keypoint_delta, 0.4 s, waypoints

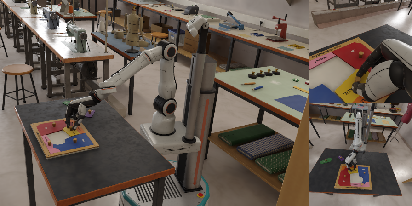R -384 870 1588, -22 89 -40, -89 -1 46, 3, tips 22 49 176, 22 85 178, 9 62 98, -14 58 87, -30 56 78. Base. Camera 1711, 3 40 92, 100 -8 0

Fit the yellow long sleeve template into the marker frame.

R500499500504501498495500503t500496500i499503500m500500501r500500500l500500500 B500500500
